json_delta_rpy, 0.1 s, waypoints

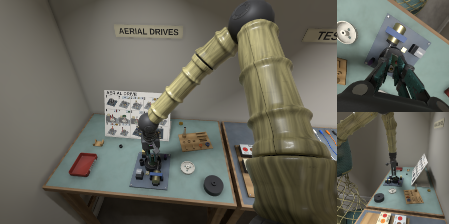R 609 -200 931, -1 0 -100, 33 95 0, 17. Base. Head -28 39. Camera 126 -40 1634, 69 -36 -63, -46 -89 0

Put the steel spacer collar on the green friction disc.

{"arm": {"position": {"x": -0.4, "y": 0.4, "z": -15.6}, "rotation": {"roll": 0.1, "pitch": 0.0, "yaw": 0.4}, "grip": 0.09}, "base": {"forward": 0.1, "left": 0.0, "turn_left": 0.1}, "head": {"pan": 0.4, "tilt": -0.1}}
